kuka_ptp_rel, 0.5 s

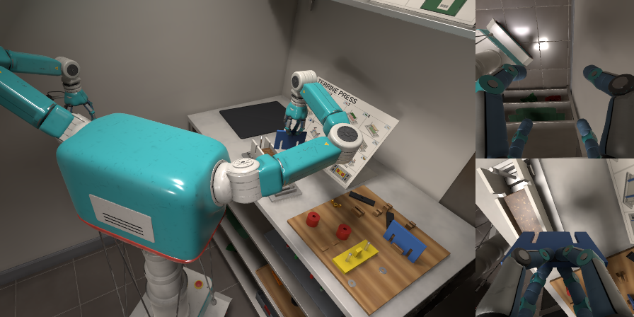R joints 82 66 -57 91 -83 103 -24, 493 -319 226, 1 1 -100, -39 -92 -2, 10, tips 0 -10 123, 10 0 123, 0 13 123, -13 0 123. L joints 40 135 -50 127 -59 68 103, 250 505 189, 0 0 -100, -7 100 0, 89, tips 0 51 123, 51 0 123, 0 -51 123, -51 0 123. Torso joints 439. Base. Camera -486 -428 831, 74 25 -62, 36 -93 6

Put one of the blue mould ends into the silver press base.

R: PTP_REL {A1 7.88, A2 -15.12, A3 -7.15, A4 -9.40, A5 -1.42, A6 -3.41, A7 -12.98}
R: GRIP(0.0)
L: PTP_REL {A1 0.27, A2 0.32, A3 0.26, A4 0.00, A5 0.39, A6 0.39, A7 -0.11}
L: GRIP(89.7)
SET_torso({t1 -2.6})
